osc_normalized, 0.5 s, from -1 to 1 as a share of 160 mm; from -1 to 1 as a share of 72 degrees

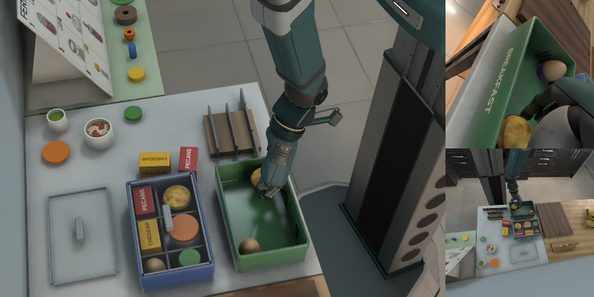R 367 96 48, 9 -40 -91, 58 77 -28, 30, tips 15 16 124, 15 77 126, 6 43 67. Camera 725 746 1076, -24 -57 -78, -93 38 0

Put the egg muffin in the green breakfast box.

[0.001, -0.004, -0.047, 0.000, 0.000, 0.000, 0.70, 0.000, 0.014, -0.005, 0.000, 0.000, 0.000, 0.000, 0.000, 0.000]
